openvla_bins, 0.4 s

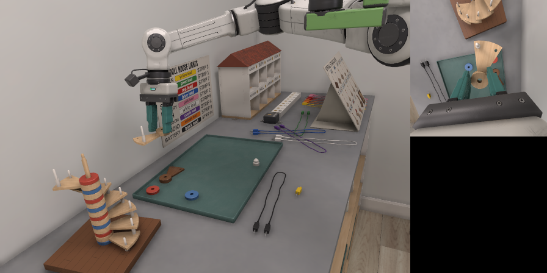R -125 -24 833, 0 98 20, -88 -10 47, 38. Base. Camera 509, -10 -92 -38

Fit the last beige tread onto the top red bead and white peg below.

79 126 59 132 170 146 82 128 128 128
